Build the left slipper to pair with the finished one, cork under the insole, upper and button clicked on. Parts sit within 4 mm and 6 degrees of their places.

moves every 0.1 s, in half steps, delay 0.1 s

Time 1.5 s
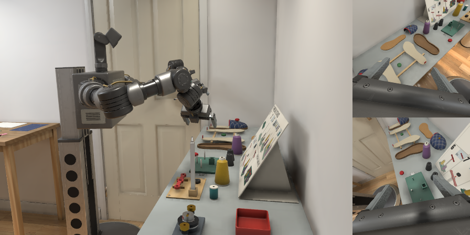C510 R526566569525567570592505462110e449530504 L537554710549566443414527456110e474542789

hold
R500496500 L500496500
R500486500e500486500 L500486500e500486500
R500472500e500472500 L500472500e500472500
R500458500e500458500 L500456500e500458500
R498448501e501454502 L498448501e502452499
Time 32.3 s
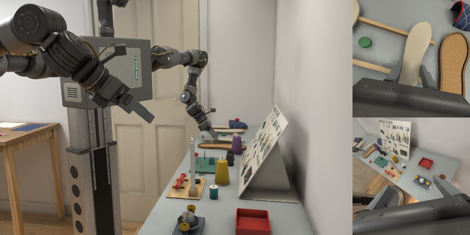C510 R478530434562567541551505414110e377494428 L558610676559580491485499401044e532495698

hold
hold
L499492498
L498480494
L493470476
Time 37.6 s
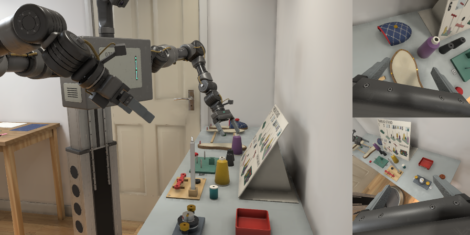C510 R478530434562567541551505414110e377494428 L572593637536579451421498439110e528485700

L539492484497542499500
L541496482497540499500
L544500483499540498500
L546504482499540498500
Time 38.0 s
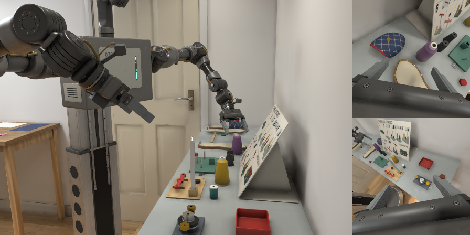C510 R478530434562567541551505414110e377494428 L580592633521578442407498464110e531488698

L550508481499542498500
L556514480499542498500
L563522480499540498500
L573532476500536500500
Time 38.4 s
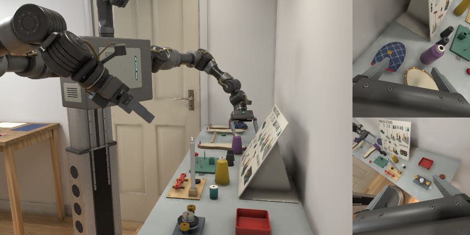C510 R478530434562567541551505414110e377494428 L592595629502578437400499496110e541501691

L579538474500532500500
L570540475500522500500
L557538481500512500500
L536530489502506499500e536524428
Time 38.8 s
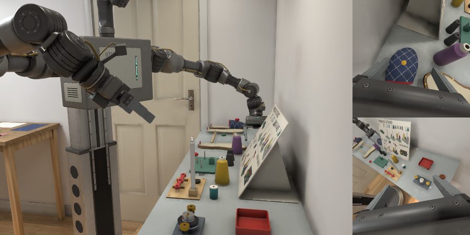C510 R478530434562567541551505414110e377494428 L606602624491577436401499512110e554516671

L518520495e518508462
L506512501
L502506503
hold
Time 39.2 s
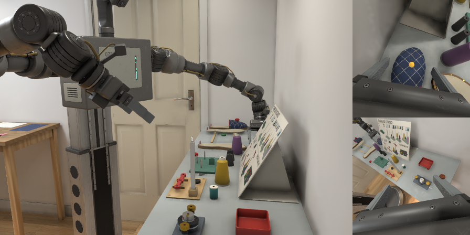C510 R478530434562567541551505414110e377494428 L608605624491577437401499513110e557517665

hold
hold
hold
hold
hold
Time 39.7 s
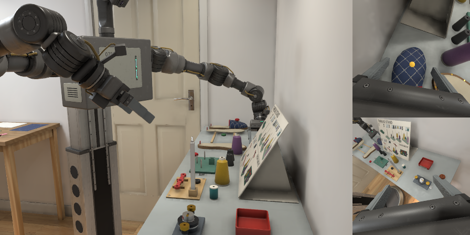C510 R478530434562567541551505414110e377494428 L608605624491577437401499513110e557517665

L498508494
L496518491
L495528489
L497530495
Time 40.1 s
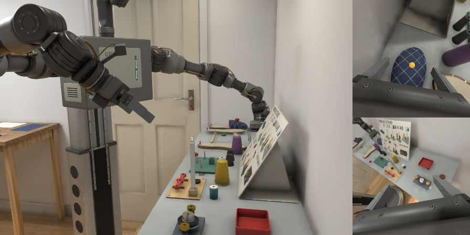C510 R478530434562567541551505414110e377494428 L608607623491577437401499513110e557519664

L499524498499502498500
L499516498
L500508500502500499500
hold
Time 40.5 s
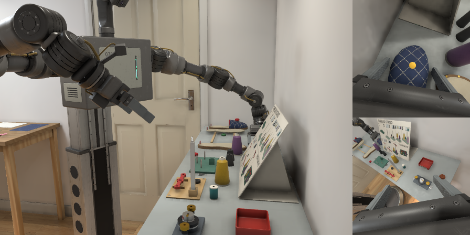C510 R478530434562567541551505414110e377494428 L608612622491577437401500514110e557522662

hold
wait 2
L500500500500500500460
L500500500500500500460
L500500500500500500460
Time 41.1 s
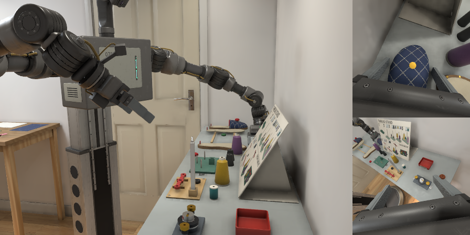C510 R478530434562567541551505414110e377494428 L608612622491577437401500514109e557522662

L500500500500500500466
hold
hold
hold
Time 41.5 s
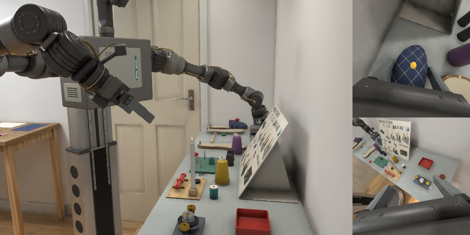C510 R478530434562567541551505414110e377494428 L608612622491578437401500514082e557522662

hold
hold
hold
L498486501500500500496
L497474502500498500500
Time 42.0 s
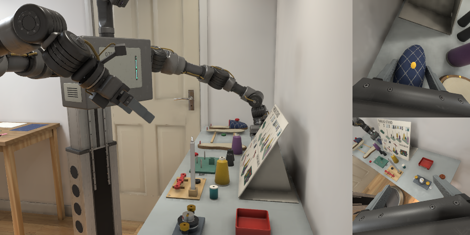C510 R478530434562567541551505414110e377494428 L608612622491578437401500514073e557522662

L490466507500488500500
L481466510498478501500
L474468515500468500500
L471474514499464498500
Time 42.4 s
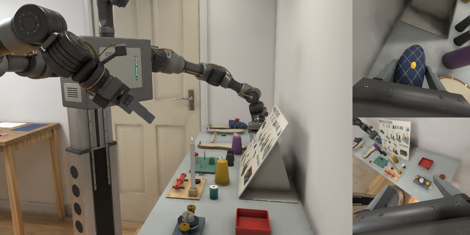C510 R478530434562567541551505414110e377494428 L605606623497578437400500504073e550515677

L470480513499462498500
L470486513498462501500
L470492513498460501500
L471498514500460500500
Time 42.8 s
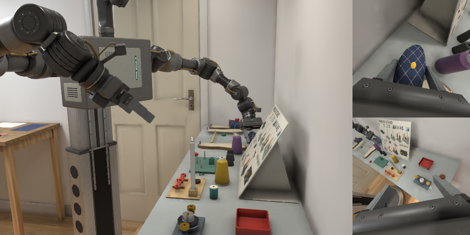C510 R478530434562567541551505414110e377494428 L599602626514578439403500477073e542506689

L471498517500462500500
L471498517500462500500
L472500516500462500500
L472502516500462500500
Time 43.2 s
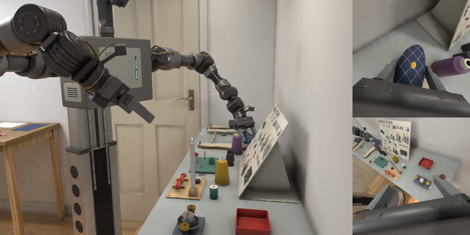C510 R478530434562567541551505414110e377494428 L594602629530578445412500452073e539499693

L472502516499462498500
L472502516500462500500
L471504517500462500500
L471504517500462500500
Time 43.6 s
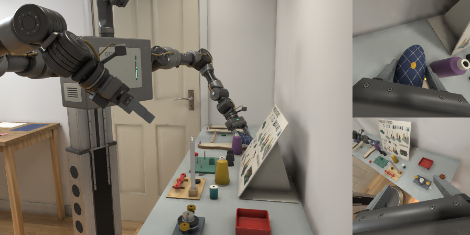C510 R478530434562567541551505414110e377494428 L589602632543577453426500432073e538497694

L469504518500462500500
L466504518500462500500
L464506519500464500500
L464508519500466500500
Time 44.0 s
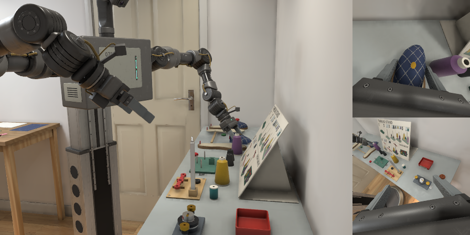C510 R478530434562567541551505414110e377494428 L581603636555577468450500413073e537497694

L471510517500472500500
L476510514500478500500
L482510509500486500500
L491510504500492500500
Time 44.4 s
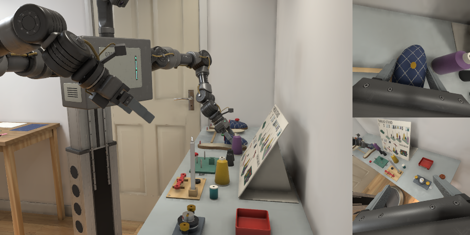C510 R478530434562567541551505414110e377494428 L576605639559578478466500406076e537499694

L496506501500496500500
hold
hold
L500500500
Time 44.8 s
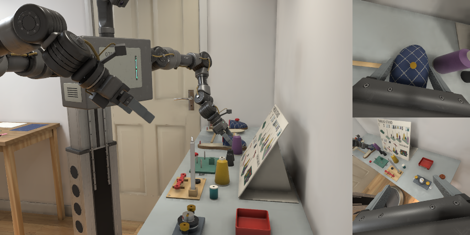C510 R478530434562567541551505414110e377494428 L575606639560578481469500405089e537500694

hold
hold
hold
hold
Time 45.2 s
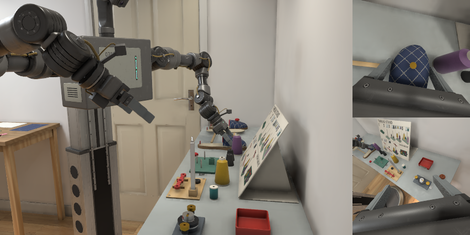C510 R478530434562567541551505414110e377494428 L575606639560578480469500405095e537500694

L500502500500506500500
L502506499500512500500
L503508501
L500510500500504500500
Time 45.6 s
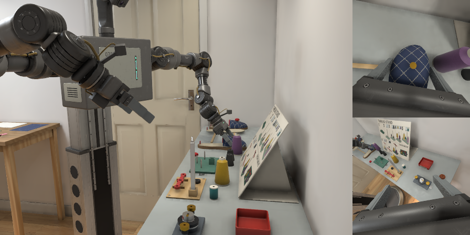C510 R478530434562567541551505414110e377494428 L575607639559577477464500407096e537501694

L498512501
L500514500
L500516500
L500522500
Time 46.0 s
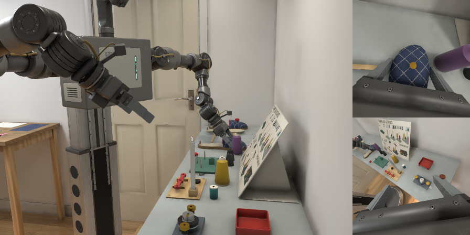C510 R478530434562567541551505414110e377494428 L575608639560577477464500407096e537502694

L500528500
L500530500
L500530500
hold
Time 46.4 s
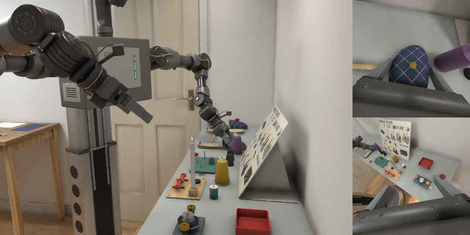C510 R477530434562567541551505414110e377494428 L575609639560576477464500407096e537503694

L500522500
L500512500
L500504500
L500498500
L500492500
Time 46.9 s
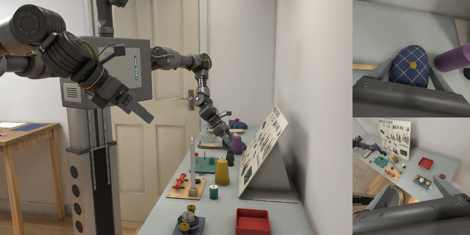C510 R478530434562567541551505414110e377494428 L575609639560577477464500407096e537502694

L500488500
L500488500
hold
hold
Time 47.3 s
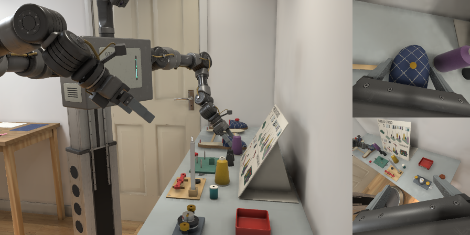C510 R478530434562567541551505414110e377494428 L575607639559577477464500407096e537500694

hold
hold
L499506498
L499512498
hold
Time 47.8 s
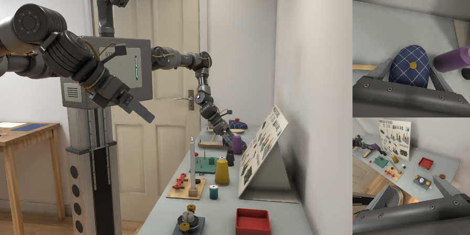C510 R478530434562567541551505414110e377494428 L575607639559577477464500407096e537501694

hold
L498500501
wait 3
L500500500500500500511
hold
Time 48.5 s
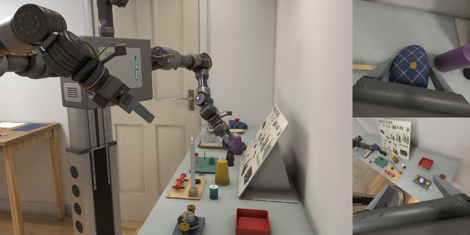C510 R478530434562567541551505414110e377494428 L575608639559577477464500407096e537502694

hold
hold
hold
hold
L498488501
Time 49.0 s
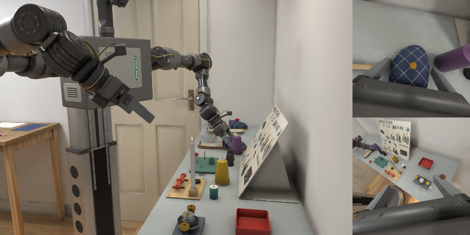C510 R478530434562567541551505414110e377494428 L575608639559577477464500407107e537502694

L497472499
L487450494500504500500
L471434485499510498500e486448514
L446432473498522497500
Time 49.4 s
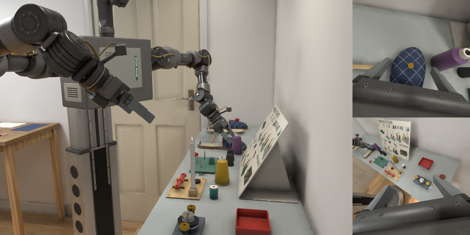C510 R478530434562567541551505414110e377494428 L573600638559577475461500408107e536494695

L423442462497530495500
L409462457495536496500
L411478456495538496500
L414494456494538494500
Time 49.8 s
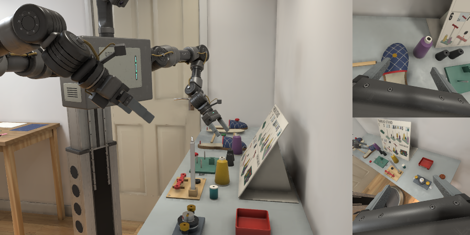C510 R478530434562567541551505414110e377494428 L556591630553575460441499419107e534491697

L413506459494538494500
L414516461494538494500
L414522461494538494500
L414528461495536496500
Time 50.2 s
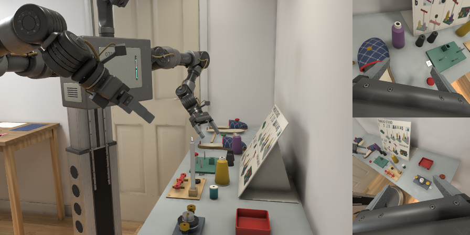C510 R478530434562567541551505414110e377494428 L541592623545571446424499435107e535497696

L415532462497532495500
L429530468498526497500
L443526475496520498500
L462518482497512499500
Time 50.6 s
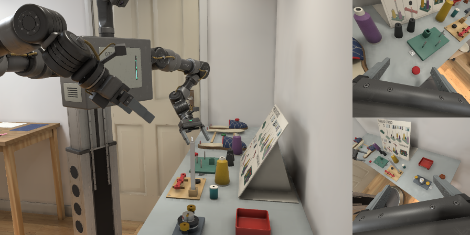C510 R478530434562567541551505414110e377494428 L524599615534568436412500453107e534513694

L475514490500508500500
L489506495
hold
hold
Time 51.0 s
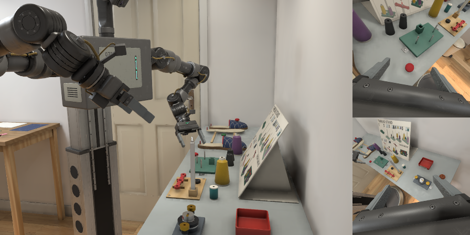C510 R478530434562567541551505414110e377494428 L521601614532568434410500456107e534516694

L500500500
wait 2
L501508494500500500460
L505518489500500500460
L506526484499500498460
L506532484
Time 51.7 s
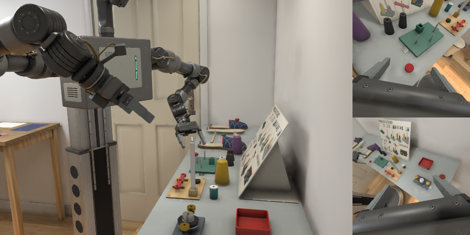C510 R478530434562567541551505414110e377494428 L522603612532568434410500456099e534519693

L504534488500500500460
L503532493500500500469
L501524497
L500520500
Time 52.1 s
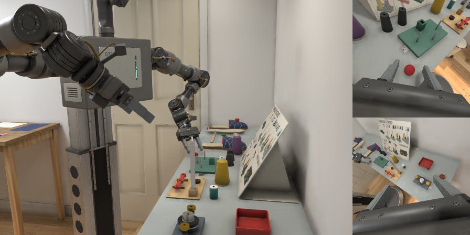C510 R478530434562567541551505414110e377494428 L522609610532568434410500456055e533524691

L499512503
L498508501
hold
hold
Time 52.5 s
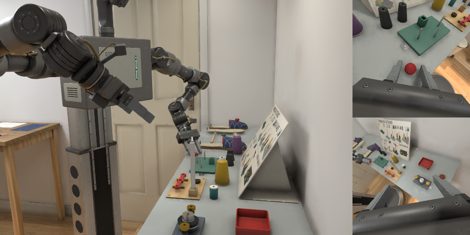C510 R478530434562567541551505414110e377494428 L522612610532568434410500456046e533526691

hold
hold
hold
L500500500500500500471
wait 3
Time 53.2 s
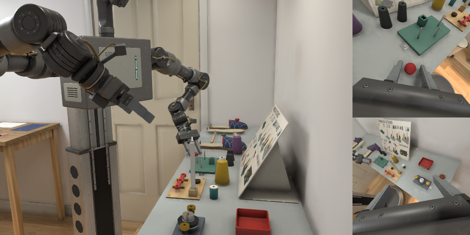C510 R478530434562567541551505414110e377494428 L522612610532568434410500456038e533526691

hold
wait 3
L501488502
L508472504500498500500
L528454513500488500500
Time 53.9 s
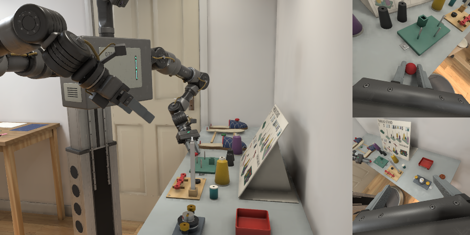C510 R478530434562567541551505414110e377494428 L523610610532568434410500456028e533524691

L550444525500476500500
L569446536500468500500
L580456541500464500500
L582466541500460500500
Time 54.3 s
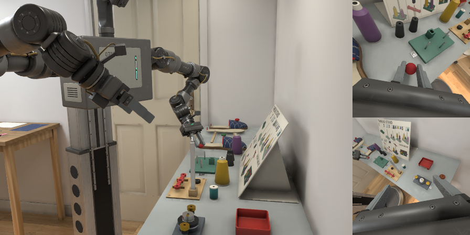C510 R478530434562567541551505414110e377494428 L533600616543568441419500442028e535513694

L581474543500460500500
L578478542499460498500
L578480542499460498500
L576484543500460500500
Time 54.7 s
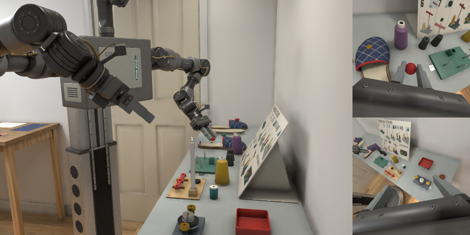C510 R478530434562567541551505414110e377494428 L547595623556568452435500424028e535507695

L580486545502460499500
L579488544502462499500
L576492543500464500500
L569502539500470500500
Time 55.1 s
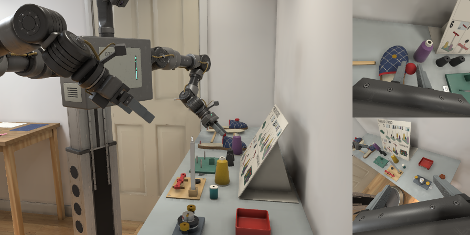C510 R478530434562567541551505414110e377494428 L565592633568568472461500408028e536500695

L558510534500476500500
L536516522500484500500
L518516512
L504512502501496502500
